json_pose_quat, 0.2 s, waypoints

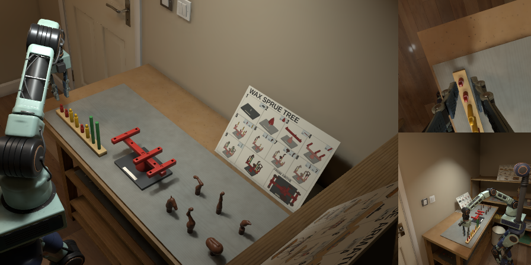R 304 575 113, 1 0 -100, 99 14 1, 30. Base. Camera -68 -945 1164, 45 63 -63, 85 -53 8
{"arm": {"position": [0.304, 0.575, 0.113], "rotation": [0.003, 0.656, 0.755, 0.004], "gripper": 0.030}, "base": [0.000, 0.000, 0.000]}

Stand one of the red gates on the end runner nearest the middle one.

{"arm": {"position": [0.302, 0.573, 0.111], "rotation": [0.003, 0.655, 0.756, 0.004]}}
